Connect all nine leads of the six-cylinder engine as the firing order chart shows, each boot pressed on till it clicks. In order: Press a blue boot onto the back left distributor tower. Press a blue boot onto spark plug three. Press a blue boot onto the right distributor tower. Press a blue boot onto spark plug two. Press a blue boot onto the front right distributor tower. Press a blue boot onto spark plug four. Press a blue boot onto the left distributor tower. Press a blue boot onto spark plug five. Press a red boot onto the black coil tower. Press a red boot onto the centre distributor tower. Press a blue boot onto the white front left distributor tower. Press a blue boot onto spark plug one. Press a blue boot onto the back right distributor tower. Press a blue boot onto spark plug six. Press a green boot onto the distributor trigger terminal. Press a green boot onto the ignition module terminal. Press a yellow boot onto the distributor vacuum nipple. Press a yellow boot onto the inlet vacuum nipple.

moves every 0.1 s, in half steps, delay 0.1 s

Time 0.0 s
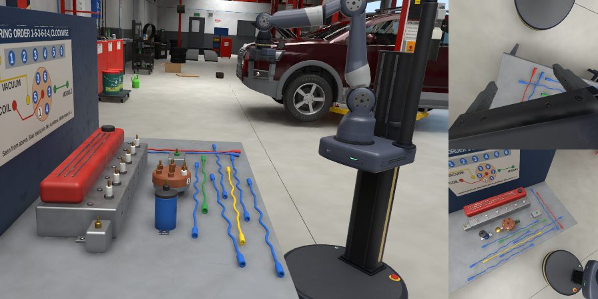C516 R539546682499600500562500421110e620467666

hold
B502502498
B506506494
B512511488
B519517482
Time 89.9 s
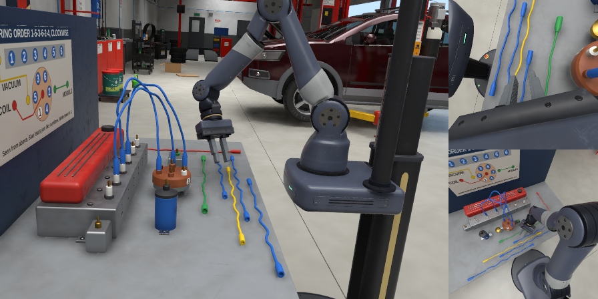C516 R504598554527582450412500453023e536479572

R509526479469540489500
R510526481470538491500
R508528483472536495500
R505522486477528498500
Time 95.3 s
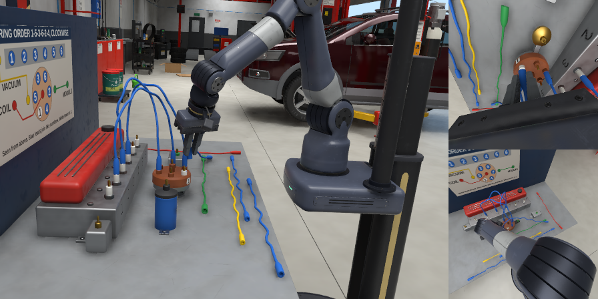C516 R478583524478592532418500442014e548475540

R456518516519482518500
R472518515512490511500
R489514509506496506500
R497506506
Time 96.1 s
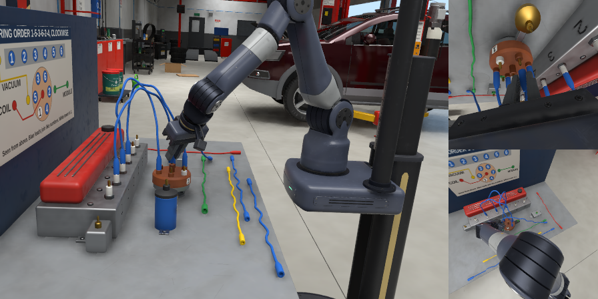C516 R467587527460582542427499432014e542480535

hold
hold
hold
hold
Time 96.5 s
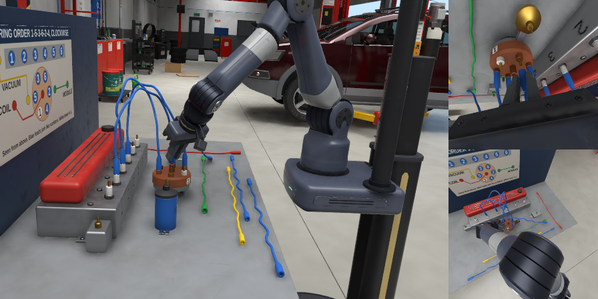C516 R468588527461582542427500432014e542480535

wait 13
R500502503
R500506503
R502512504503500500500
R502518504
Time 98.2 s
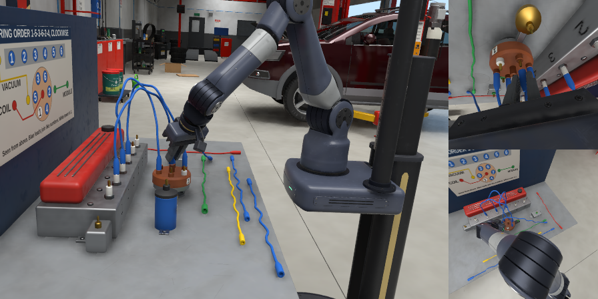C516 R467589527461582542427500432014e541480535

R500522503
R500522503
R501524501
R501526501
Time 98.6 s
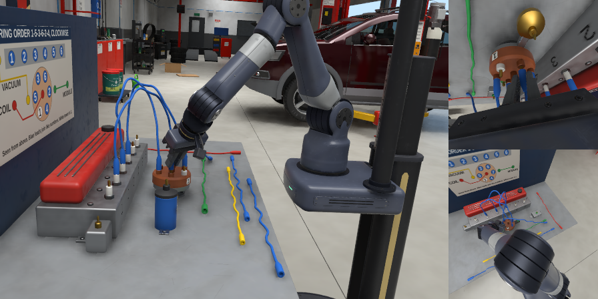C516 R467593528460581543427500432014e539482533

R501522501
R500520503
R501510501
R500506503
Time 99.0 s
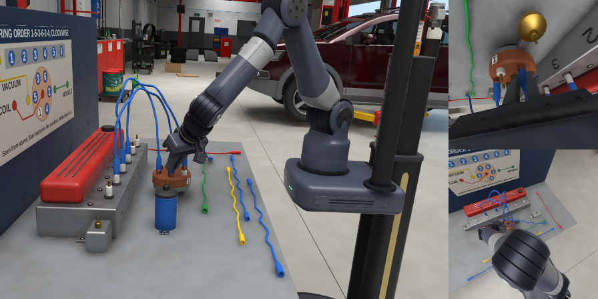C516 R467595528460581543427500432014e537484532

R500500503
R500494503
hold
hold
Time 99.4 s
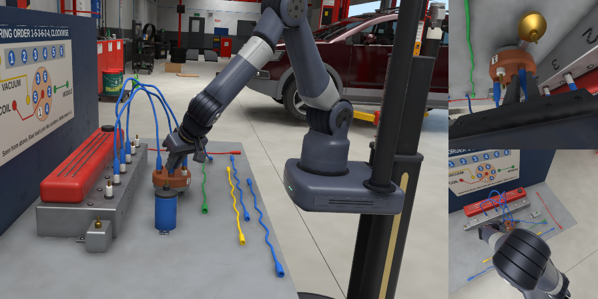C516 R467595528461582543427500432014e538483533

R501494501
hold
R501494501500500503510
R501494501499500501509
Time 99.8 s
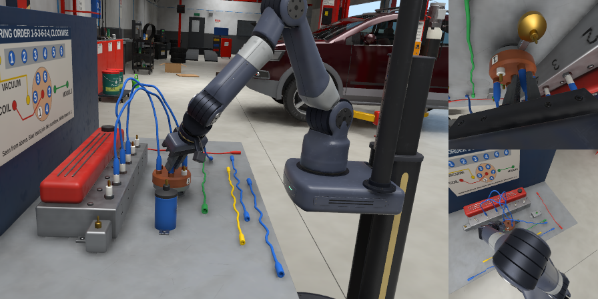C516 R467595528460581543427500432019e538483533

R503496503500500500500
hold
R504496498
R508488494
